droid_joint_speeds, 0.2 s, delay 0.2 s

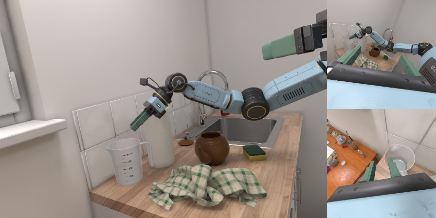R joints 55 31 -18 68 -139 64 -2, 707 -374 222, 79 11 -61, 12 -99 -3, 35. L joints 47 25 -12 109 -71 75 -25, 420 79 412, 0 -100 -7, -100 0 7, 110. Torso joints 386. Camera 649 359 403, -7 -98 -18, -99 9 -12

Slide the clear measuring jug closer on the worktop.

[0.08, -0.07, -0.03, -0.28, 0.00, -0.13, -0.09, 0.71, 0.00, 0.00, 0.00, -0.01, 0.00, 0.00, 0.00, 0.00, 0.000]
